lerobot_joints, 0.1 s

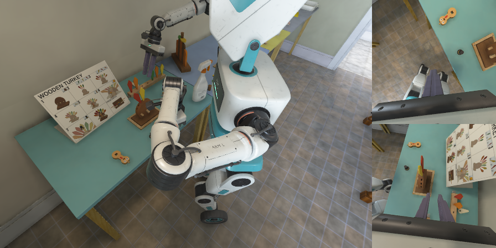R joints -27 121 23 108 -54 55 -27, 472 -304 218, 24 31 -92, 77 -64 -1, 25. L joints 106 31 -94 126 -76 86 -57, 317 84 182, 0 0 -100, 50 -87 0, 0. Torso joints 360. Base. Camera 306 578 820, -6 -65 -75, -100 1 7
{"right_j1.pos": -27.0, "right_j2.pos": 121.0, "right_j3.pos": 23.0, "right_j4.pos": 107.5, "right_j5.pos": -54.2, "right_j6.pos": 54.7, "right_j7.pos": -27.5, "right_grip.pos": 20, "left_j1.pos": 106.0, "left_j2.pos": 31.2, "left_j3.pos": -94.0, "left_j4.pos": 125.8, "left_j5.pos": -76.5, "left_j6.pos": 85.6, "left_j7.pos": -56.6, "left_grip.pos": 0, "t1.pos": 359.6, "forward.pos": 0.0, "left.pos": 0.0, "turn_left.pos": 0.0}

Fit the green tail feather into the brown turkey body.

{"right_j1.pos": -28.6, "right_j2.pos": 118.9, "right_j3.pos": 20.8, "right_j4.pos": 100.6, "right_j5.pos": -56.3, "right_j6.pos": 60.7, "right_j7.pos": -34.4, "right_grip.pos": 20, "left_j1.pos": 106.1, "left_j2.pos": 31.1, "left_j3.pos": -93.9, "left_j4.pos": 125.7, "left_j5.pos": -76.3, "left_j6.pos": 85.7, "left_j7.pos": -56.6, "left_grip.pos": 0, "t1.pos": 358.5, "forward.pos": 0.0, "left.pos": 0.0, "turn_left.pos": 0.0}
